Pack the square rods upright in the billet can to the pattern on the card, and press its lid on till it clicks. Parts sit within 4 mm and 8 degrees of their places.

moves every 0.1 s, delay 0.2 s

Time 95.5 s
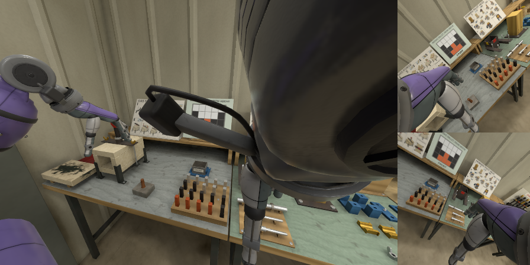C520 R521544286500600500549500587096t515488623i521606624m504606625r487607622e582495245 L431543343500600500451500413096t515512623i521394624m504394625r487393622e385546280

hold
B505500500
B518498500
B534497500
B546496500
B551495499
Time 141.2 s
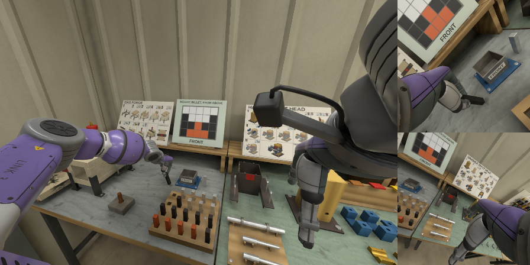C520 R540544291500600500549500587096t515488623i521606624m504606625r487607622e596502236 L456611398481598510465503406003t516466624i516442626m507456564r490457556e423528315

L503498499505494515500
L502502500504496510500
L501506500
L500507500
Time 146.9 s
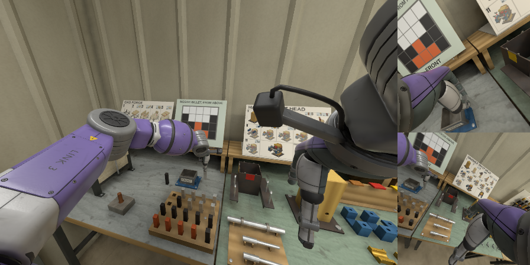C520 R540544291500600500549500587096t515488623i521606624m504606625r487607622e596502235 L507596394501600504483504401002t515467624i516443625m507457568r490460559e448525321

L466483518501501501500
L460494521501500501500m500500497
L459500522501500502500m500499498r500499499
L461500521501501502500
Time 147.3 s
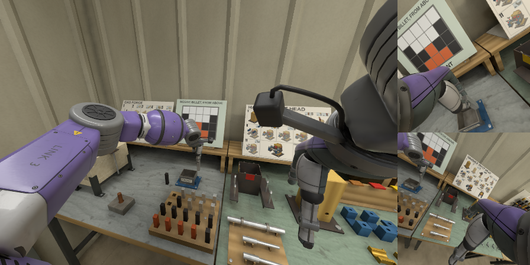C520 R540544291500600500549500587096t515488623i521606624m504606625r487607622e596502236 L495589400499600505482505402002t515467624i516443625m507456565r490459556e441523320

L470501516501501502500
L480503511
L490503505501500501500
L497501502
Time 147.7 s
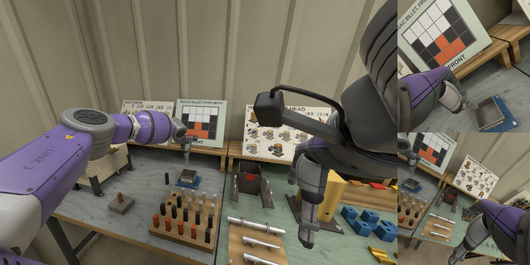C520 R540544291500600500549500587096t515488623i521606624m504606625r487607622e596502235 L482589407497600506481505402003t515467624i516443625m507455564r490458556e437526319

hold
hold
L500514500
L500528501500499500500
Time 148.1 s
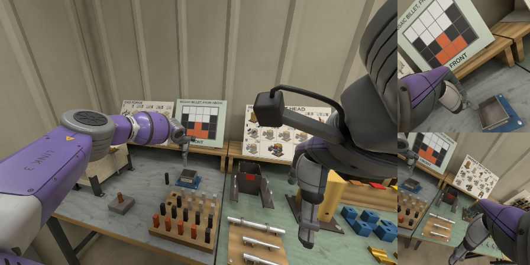C520 R540544291500600500549500587096t515488623i521606624m504606625r487607622e596502235 L481590408496600507481506402003t515467624i516443625m507455564r490458556e437526319

L498536502
L496532502
L495527501501500500500
L497521502502500500500
